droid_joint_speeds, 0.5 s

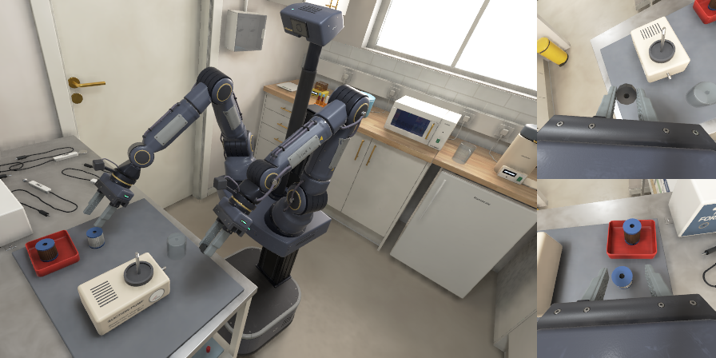R joints -41 45 -40 94 34 10 151, 644 -101 110, 69 11 -72, 15 -99 0, 57. L joints -100 16 -101 123 -19 16 172, 472 234 203, 70 6 -71, -23 -92 -30, 31. Torso joints 492. Base. Camera 750 635 755, -62 -56 -55, -75 64 18

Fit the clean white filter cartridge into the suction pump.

[-0.09, -0.12, 0.06, 0.31, 0.04, -0.27, -0.02, 0.48, 0.01, 0.00, 0.00, 0.00, 0.00, 0.00, 0.00, 1.00, 0.000, 0.000, 0.000, 0.000]
